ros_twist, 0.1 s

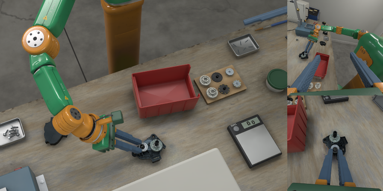R 483 -190 937, 27 64 -72, 92 -39 0, 12. L 358 117 1235, -23 -91 -36, -92 9 37, 80. Camera 801 -346 1896, -41 21 -88, 40 92 4

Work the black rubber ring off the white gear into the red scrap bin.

right_twist: {linear: {x: 0.000, y: 0.000, z: 0.000}, angular: {x: 0.00, y: 0.00, z: 0.00}}
right_gripper: {position: 0.023}
left_twist: {linear: {x: 0.000, y: 0.000, z: 0.000}, angular: {x: 0.00, y: 0.00, z: 0.00}}
left_gripper: {position: 0.080}
